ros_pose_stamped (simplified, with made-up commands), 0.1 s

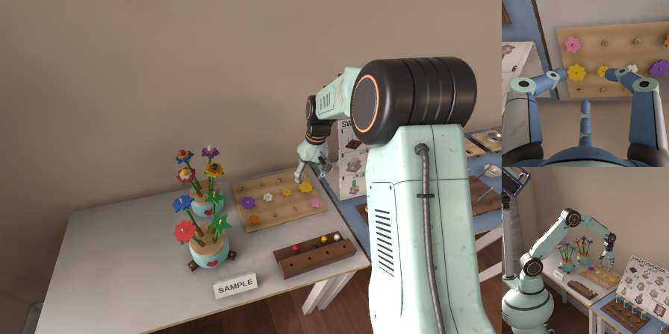R 520 -151 938, -2 -1 -100, 53 85 -2, 66, tips 0 -41 146, 36 21 146, -35 21 146. Base. Head -16 46. Camera 50 188 1533, 67 -19 -72, -28 -96 0
pose: {position: {x: 0.5204, y: -0.1508, z: 0.9379}, orientation: {x: -0.274, y: -0.962, z: 0.008, w: 0.008}}
gripper: {position: 0.0662}
thumb: {thumb_x: 0.0000, thumb_y: -0.0411, thumb_z: 0.1464}
index: {index_x: 0.0356, index_y: 0.0207, index_z: 0.1463}
middle: {middle_x: -0.0354, middle_y: 0.0208, middle_z: 0.1465}
base: {forward: 0.0000, left: 0.0000, turn_left: 0.000}
head: {pan: -0.282, tilt: 0.799}

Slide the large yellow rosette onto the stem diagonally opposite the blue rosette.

pose: {position: {x: 0.5371, y: -0.1711, z: 0.8912}, orientation: {x: -0.278, y: -0.961, z: 0.004, w: 0.000}}
gripper: {position: 0.0664}
thumb: {thumb_x: 0.0000, thumb_y: -0.0416, thumb_z: 0.1463}
index: {index_x: 0.0361, index_y: 0.0209, index_z: 0.1463}
middle: {middle_x: -0.0361, middle_y: 0.0211, middle_z: 0.1466}
head: {pan: -0.282, tilt: 0.797}
